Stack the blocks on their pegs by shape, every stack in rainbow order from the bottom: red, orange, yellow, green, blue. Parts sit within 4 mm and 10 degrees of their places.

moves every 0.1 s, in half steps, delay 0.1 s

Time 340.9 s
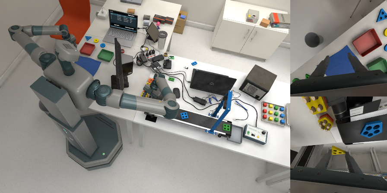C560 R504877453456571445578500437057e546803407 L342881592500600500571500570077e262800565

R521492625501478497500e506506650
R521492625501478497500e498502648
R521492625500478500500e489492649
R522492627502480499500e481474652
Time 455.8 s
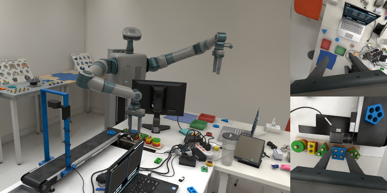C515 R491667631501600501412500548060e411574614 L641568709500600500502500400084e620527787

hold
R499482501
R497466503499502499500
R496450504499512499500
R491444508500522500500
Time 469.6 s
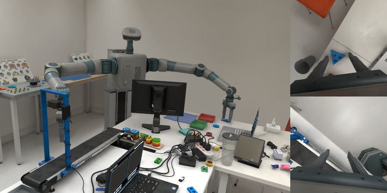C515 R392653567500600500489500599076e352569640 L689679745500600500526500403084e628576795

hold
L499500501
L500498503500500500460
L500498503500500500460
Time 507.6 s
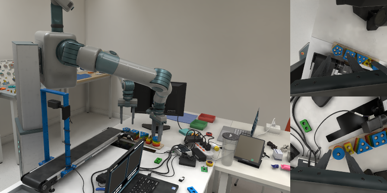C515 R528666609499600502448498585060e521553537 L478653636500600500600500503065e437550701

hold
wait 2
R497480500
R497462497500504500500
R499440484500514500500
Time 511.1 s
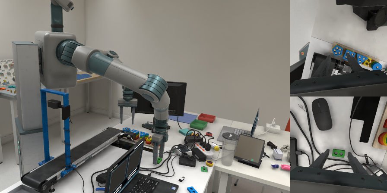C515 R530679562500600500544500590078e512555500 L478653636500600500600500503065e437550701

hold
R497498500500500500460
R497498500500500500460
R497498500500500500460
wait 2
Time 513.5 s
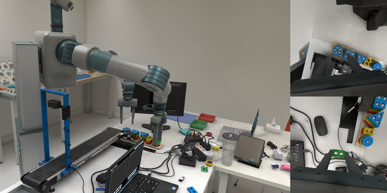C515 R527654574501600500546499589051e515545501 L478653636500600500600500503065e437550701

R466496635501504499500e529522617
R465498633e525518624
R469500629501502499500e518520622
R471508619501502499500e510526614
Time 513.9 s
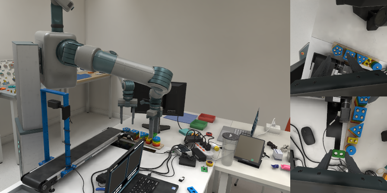C515 R522654597501600500548500588051e520548521 L478653636500600500600500503065e437550701

R477526590e502530591
R484540559501502499500
R490540528
R494532511
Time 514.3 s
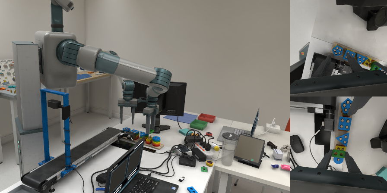C515 R518658615501600500549499587051e521553538 L478653636500600500600500503065e437550701

R497516503
hold
hold
hold
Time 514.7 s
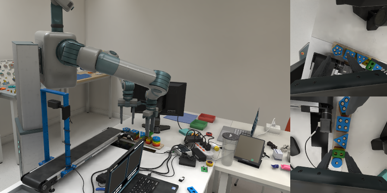C515 R517662616501600501549499587051e521556540 L478653636500600500600500503065e437550701

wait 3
R497498500
hold
hold
R499498501
R500500500
R501502501497500500500
R500506500
R499510501
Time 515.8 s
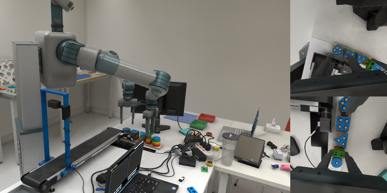C515 R518663616501600501549499587051e521556540 L478653636500600500600500503065e437550701

R497512500
R497512500
R497512500
R499512501
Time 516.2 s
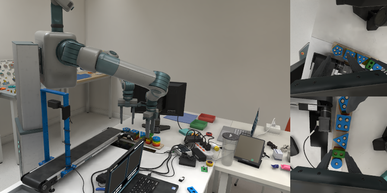C515 R518665616501600499549500587051e520557541 L478653636500600500600500503065e437550701

R497512503
R499510501
R497510500
R497510500501500499510
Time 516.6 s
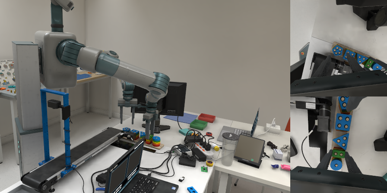C515 R518668616501600500549500587051e520559542 L478653636500600500600500503065e437550701

R497506500500500500508
hold
R497498500500500500500
hold
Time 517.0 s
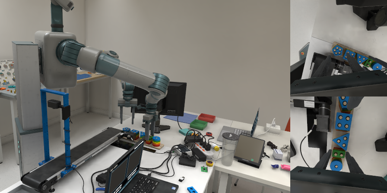C515 R518669616501600500549500587059e519560542 L478653636500600500600500503065e437550701

hold
hold
R497480500
R499460499
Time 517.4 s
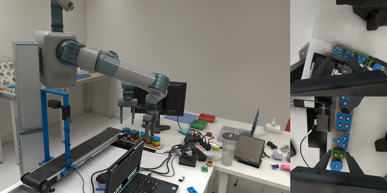C515 R518669616501600500549500587059e519560542 L478653636500600500600500503065e437550701

R503434486500496500500e512456481
R510424466500492500500
R524432434500486500500
R536452407500480500518
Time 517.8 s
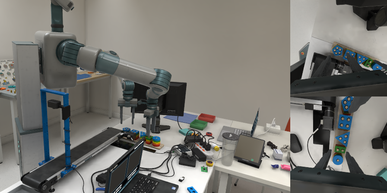C515 R519659613501600500547499588059e521554538 L478653636500600500600500503065e437550701

R544474386499476501500
R549486379499474501500
R547494377499474501500e481478400
R547496377500474500500e478476406
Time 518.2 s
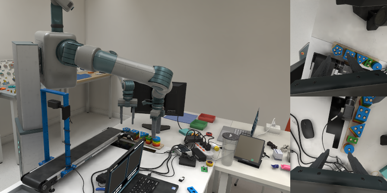C515 R527654593501600500533500594077e520548520 L478653636500600500600500503065e437550701

R547498377500472500500e474476407
R549498376499470499500e472478414
R549498376500470500500
R547498375500470500500
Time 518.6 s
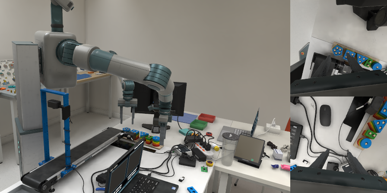C515 R537654572501600500517499599077e516543503 L478653636500600500600500503065e437550701

R547496377500470500500
R547496377497470500500
R547496377497470500500
R547498377499470499500e471488451
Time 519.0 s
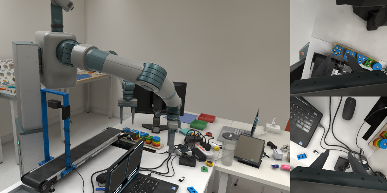C515 R546654550500600500498500600077e510541489 L478653636500600500600500503065e437550701

R547498377500470500500
R549498376500472500500
R549496376500472500500
R549498376499472499500
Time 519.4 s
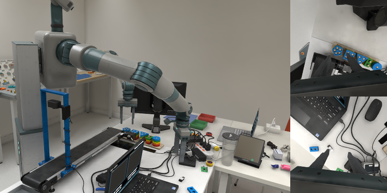C515 R555654528500600501481499598077e504539480 L478653636500600500600500503065e437550701

R547500377499474499500
R546508382499476499500
R541526391499478499500
R535544408499480499500
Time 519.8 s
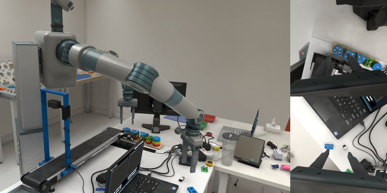C515 R564655507500600501466499594077e501540475 L478653636500600500600500503065e436550701

R524558437499486499500
R513560464
R503548486e519530532
R499532496
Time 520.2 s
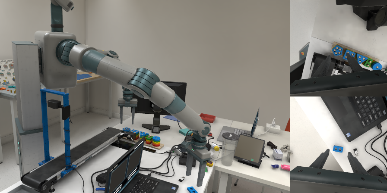C515 R568665496500600500458499591077e502545478 L478653636500600500600500503065e436550701

R497516500
hold
hold
hold
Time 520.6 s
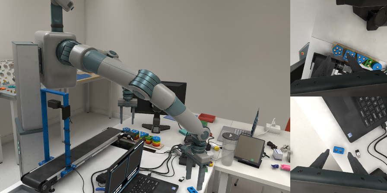C515 R568669496500600500458500591077e503547480 L478653636500600500600500503065e436550701

R497510500500504500500
R497524500500508500500
R497540500500510500500
R497548500500508500500
R497542500
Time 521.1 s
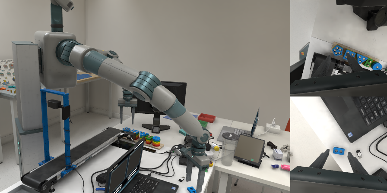C515 R568673496500600500462500592077e504550483 L478653636500600500600500503065e436550701

R496530501
hold
hold
hold
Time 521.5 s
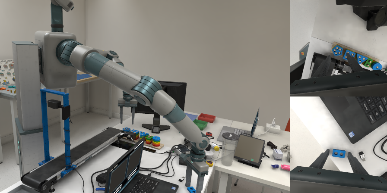C515 R568679496500600500464500593077e505555486 L478653636500600500600500503065e436550701

R497498500499500499460
R497498500500500500460
R497496500500500500460
R497496500500500500490
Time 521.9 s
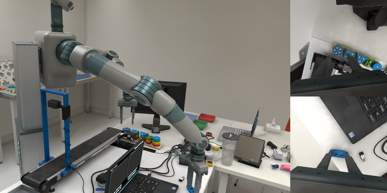C515 R568680496500600500464500593051e505555486 L478653636500600500600500503065e436550701

R497496500500500500490
R496496501500500500490
hold
hold
hold
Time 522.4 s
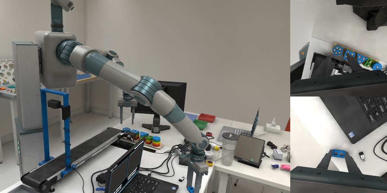C515 R568679496500600500464500593051e505555486 L478653636500600500600500503065e436550701

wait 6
R497476500
R497454503
R494420508499506499500
R489398518500512500500
R481390542500518500500
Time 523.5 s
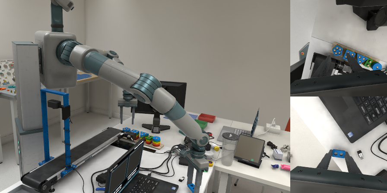C515 R568673496500600500464500593051e504550482 L478653636500600500600500503065e436550701

R471398565501520501500
R460426592500522500500
R452454610500524500500e504476502
R447480622500524500500e516488520
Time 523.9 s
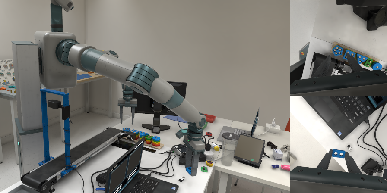C515 R564656506501600500475500597051e500540475 L478653636500600500600500503065e436550701

R447492628501526501500e524496532
R445496627501526501500e530504541
R445498627503528500500e532506544
R445496627501528499500
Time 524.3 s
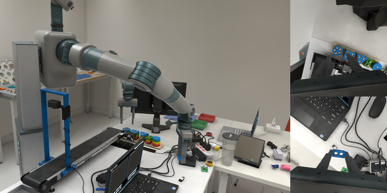C515 R555654527501600500491500600051e503538478 L478653636500600500600500503065e436550701

R445498627501528499500
R445496627500528500500
R445498627500528500500
R445498627500526500500e541516582
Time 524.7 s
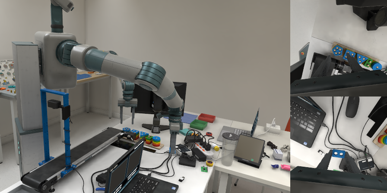C515 R546654549501600500508500600051e509540487 L478653636500600500600500503065e437550701

R445498627500526500500e539514586
R445498627501526499500e539514595
R444498625501526499500
R445498627501526499500
